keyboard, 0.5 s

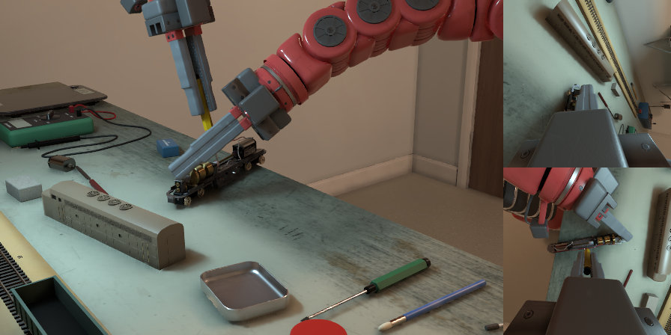R -69 185 803, 21 97 -13, -71 6 -70, 10. L -91 240 711, -78 57 -27, -61 -78 11, 0. Camera 1140, -1 32 95, 100 3 0

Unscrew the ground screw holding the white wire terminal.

R> f1 s1 x9
